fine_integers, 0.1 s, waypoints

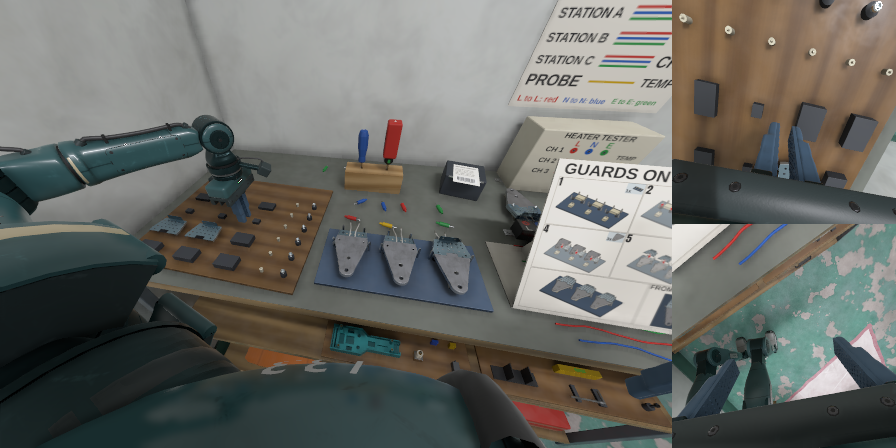R 346 -320 109, 0 0 -100, 0 -100 0, 110. L 368 465 71, 1 0 -100, -96 -30 -1, 12. Base. Head 29 43. Camera 101 41 451, 64 36 -68, 49 -87 0
34590,-31950,10943,-31411,21,-18,11000,36809,46546,7133,-25281,18622,-123,1201,0,0,0,5132,7508

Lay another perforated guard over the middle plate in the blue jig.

34598,-31959,10971,-31414,17,-21,11000,34831,51279,7033,-25725,18251,212,1201,19,-34,-5,5074,7514
